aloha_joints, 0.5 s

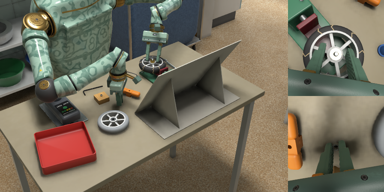R joints 74 33 -64 111 121 -135 -91, 476 -140 836, -1 0 -100, 51 -86 -1, 12. L joints 83 61 -72 137 -124 74 -9, 433 127 905, 26 -52 -82, -90 -44 -1, 38. Torso joints 219. Camera 1387 -1023 1799, -53 60 -60, 76 65 -1
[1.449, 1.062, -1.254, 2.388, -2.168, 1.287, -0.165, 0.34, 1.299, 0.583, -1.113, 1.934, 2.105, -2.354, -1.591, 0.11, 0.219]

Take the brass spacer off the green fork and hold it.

[1.446, 1.061, -1.255, 2.387, -2.170, 1.285, -0.165, 0.00, 1.299, 0.582, -1.113, 1.933, 2.105, -2.354, -1.592, 0.00, 0.219]
